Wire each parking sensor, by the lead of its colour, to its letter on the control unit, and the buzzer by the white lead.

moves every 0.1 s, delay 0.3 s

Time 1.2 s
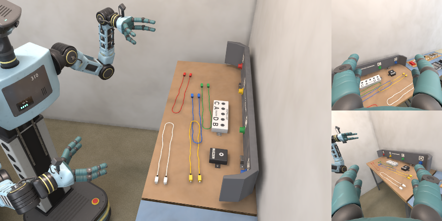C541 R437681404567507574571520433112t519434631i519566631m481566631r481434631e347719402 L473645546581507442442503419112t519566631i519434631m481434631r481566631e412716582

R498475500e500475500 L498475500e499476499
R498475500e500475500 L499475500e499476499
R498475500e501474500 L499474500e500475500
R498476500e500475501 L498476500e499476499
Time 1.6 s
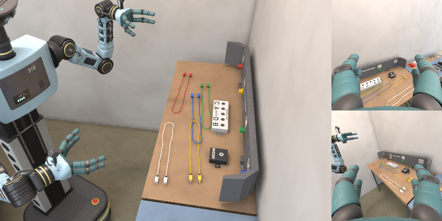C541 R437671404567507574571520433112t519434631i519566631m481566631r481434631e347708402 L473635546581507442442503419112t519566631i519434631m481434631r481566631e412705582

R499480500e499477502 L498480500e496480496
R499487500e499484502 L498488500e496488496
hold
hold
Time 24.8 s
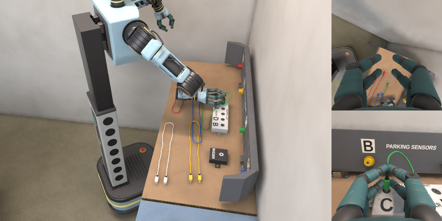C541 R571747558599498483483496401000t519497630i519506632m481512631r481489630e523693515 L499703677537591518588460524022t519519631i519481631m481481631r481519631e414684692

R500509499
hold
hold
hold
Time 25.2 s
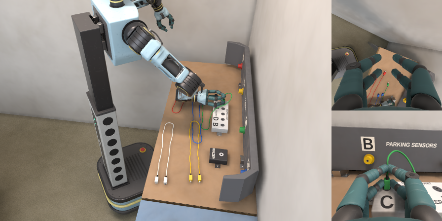C541 R571749558599497483483496402000t519497630i519506632m481512631r481489630e522694516 L498703677537591518588459524022t519519631i519481631m481481631r481519631e414684692

R500506498
R500503499
R500500499
R500498499
hold
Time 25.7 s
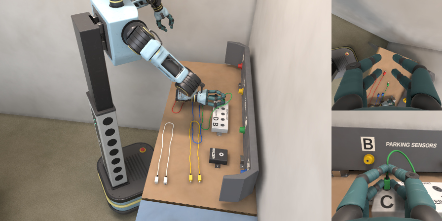C541 R571749558599497483483496401000t519497630i519506632m481512631r481489630e522694516 L498703677537591518588459524022t519519631i519481631m481481631r481519631e414684692

hold
hold
hold
hold
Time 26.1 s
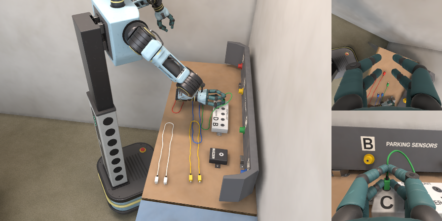C541 R571748558599498484483496401000t519497630i519506632m481512631r481489630e522693515 L499703677537591518588460524022t519519631i519481631m481481631r481519631e414684692

Rt500531476i500455456m500455461r500544462
R499500499t500515489i500473479m500471481r500528482
Rt500493499i500501496m500497497r500503498
R497499499t500485501i500513500m500507501r500492501
R491497500501500501500t500483502i500515501m500508501r500492501
R483495502503499503500t500488502i500515502m500508501r500492501
R470489503512499509500t500496500i500507500m500504500r500496500
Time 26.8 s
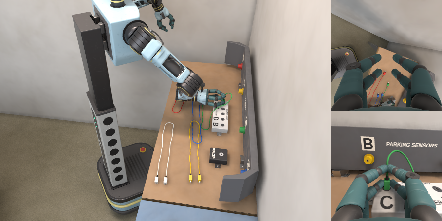C541 R571748558599498484484496401000t519494629i519507630m481513630r481487630e522693515 L499703677537591518588460524022t519519631i519481631m481481631r481519631e414684692

R459484503521499516500i500501500m500501500r500499500
R454479503529500522500t500501500r500501500
R457478504533502524500m500499500
R468480508537505525500
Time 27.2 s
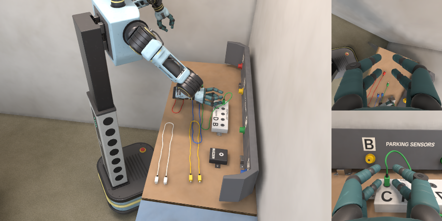C541 R564746559599507485485503401025t519480631i519521631m481520631r481480631e523691509 L499703677537591518588460524022t519519631i519481631m481481631r481519631e414684692

R481483514539509525500
R489488525540513525500e502488488
R492494535539516526500
R493500544537518527500
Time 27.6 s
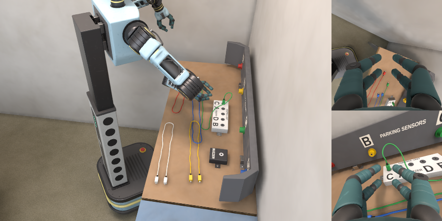C541 R550740561591541492475536410022t519481631i519519631m481519631r481481631e522685498 L499703676537591518588460524022t519519631i519481631m481481631r481519631e414684692

R494505549535520528500
R495509551533522529500
R495512549531522529500
R496514541527522527500
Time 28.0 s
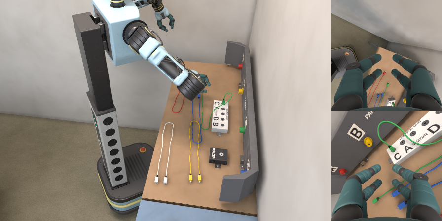C541 R547739574571570502444558441022t519481631i519519631m481519631r481481631e523686500 L499703677537591518588460524022t519519631i519481631m481481631r481519631e414684692

R498514532522520525500
R499514522517518522500
R500513515514515519500
R500511509511512515500
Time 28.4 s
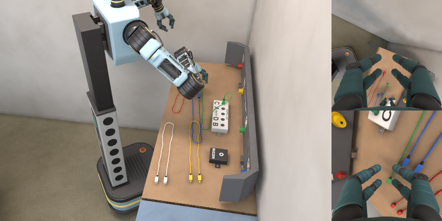C541 R545744590545588514414547480022t519481631i519519631m481519631r481481631e522690507 L499703677537591518588460524022t519519631i519481631m481481631r481519631e414684692

R500508505508509512500
hold
R500502500502502503500
hold
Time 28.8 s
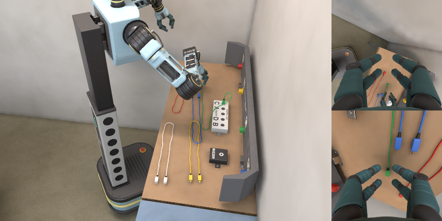C541 R544749596527594522404527503022t519481631i519519631m481519631r481481631e521692508 L499703677537591518588460524022t519519631i519481631m481481631r481519631e413684692

R499500499
hold
R499499499499500501500
R500500500497500503500
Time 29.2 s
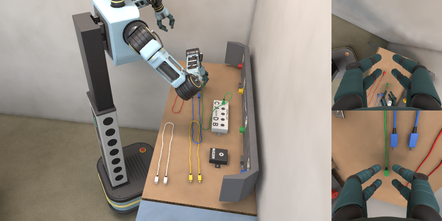C541 R544750597523594524403522507022t519481631i519519631m481519631r481481631e521692508 L499703677537591518588460524022t519519631i519481631m481481631r481519631e413684692

R502500502493500507500
R505504504489501511500
R507508507487501514500
R508513509486501514500
R508517509487501513500
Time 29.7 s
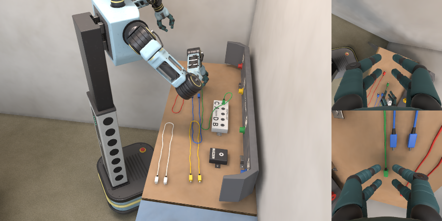C541 R545750597518597519402518506022t519481631i519519631m481519631r481481631e522692513 L499703676537591518588460524022t519519631i519481631m481481631r481519631e414684692

R506519506491500509500
R504519503
R502516501
R500512500
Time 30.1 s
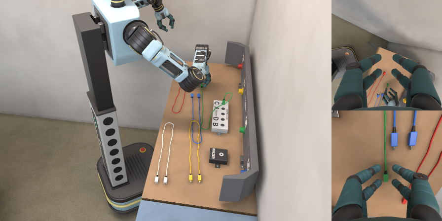C541 R547755600502600502400502506022t519481631i519519631m481519631r481481631e525692527 L499703677537591518588460524022t519519631i519481631m481481631r481519631e413684692

hold
hold
R500500499
hold
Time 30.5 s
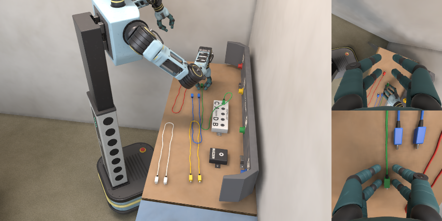C541 R548761601500600500400500505022t519481631i519519631m481519631r481481631e524693529 L499703677537591518588460524022t519519631i519481631m481481631r481519631e413684692

hold
R499500498t500505500i500495500m500495500r500505500
hold
Rt500505500i500495500m500495500r500505500
R500500499t500505500i500495500m500495500r500505500
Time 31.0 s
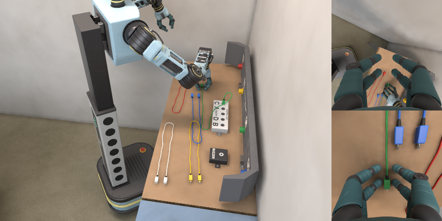C541 R548761601500600500400500505021t519482631i519519631m481519631r481481631e524693529 L499703677537591518588460524022t519519631i519481631m481481631r481519631e413684692

R500500500t500505500i500495500m500495500r500505500
Rt500505500i500495500m500499500r500503500
Rt500505500i500495500r500500499
R499501500t500505500i500495500r500500499
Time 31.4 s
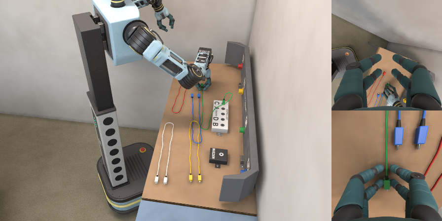C541 R548761601500600500400500505008t519488631i519512631m481514631r481486631e524693529 L499703677537591518588460524022t519519631i519481631m481481631r481519631e413684692

Rt500505500i500495500
Rt500506500i500494500
Rt500506500
Rt500503499i500497499m500499500
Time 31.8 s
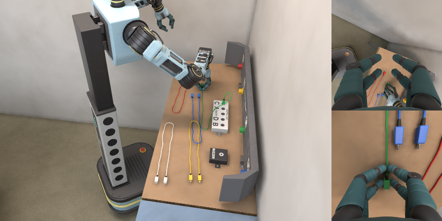C541 R548761601500600500400500505000t519492631i519509631m481514631r481485631e524693529 L499703677537591518588460524022t519519631i519481631m481481631r481519631e413684692

Rt500514492i500480489m500481492r500518492
Rt500528482i500461471m500462476r500537477
Rt500537469i500451449m500451455r500548457
Rt500537469i500451448m500452454r500547456
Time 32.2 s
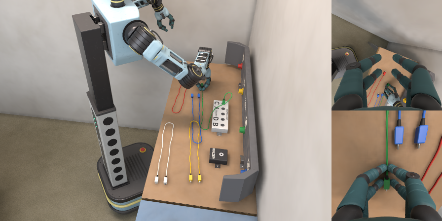C541 R548761601500600499400500505000t519493632i519508632m481513631r481487631e524693529 L499703677537591518588460524022t519519631i519481631m481481631r481519631e413684692

Ri500452449r500547456
R500500499t499534472
R501495499501501499500
R501488499501502498500
R505476493503510493500
